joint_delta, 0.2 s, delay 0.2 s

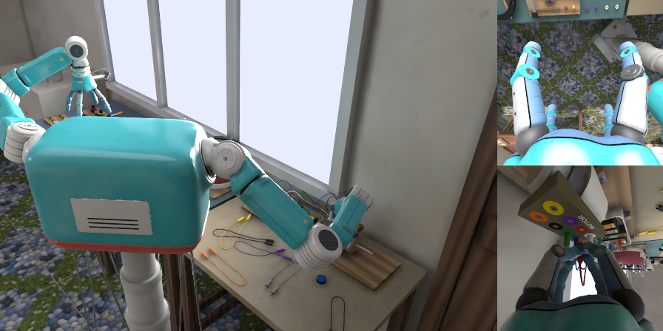R joints -36 47 36 100 84 -57 -92, 259 -640 171, 65 9 -76, 37 84 41, 2, tips 0 -3 120, 6 0 123, 0 13 120, -13 0 120. L joints 78 62 -41 108 -77 115 -24, 406 259 474, 1 0 -100, 0 -100 0, 126, tips 0 73 123, 73 0 123, 0 -73 123, -73 0 123. Torso joints 570. Base. Camera -930 -368 1046, 86 4 -50, 5 -100 2

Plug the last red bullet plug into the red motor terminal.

R508489489488493504558498t500518486i467500470m500474481r526500481
